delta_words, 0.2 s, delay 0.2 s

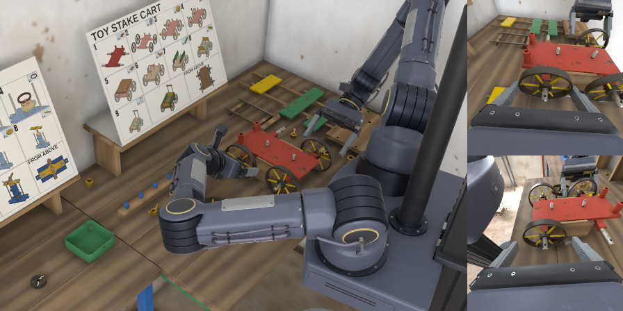R 323 1087 1388, -53 55 -65, -77 0 63, 110. L 78 1108 1310, 53 54 65, 78 0 -63, 102. Base. Camera 1967, 4 64 77, 100 -6 0

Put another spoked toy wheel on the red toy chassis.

R right 0 L right 3 down 1 away 3 tipaway 0 close 10 B500500500
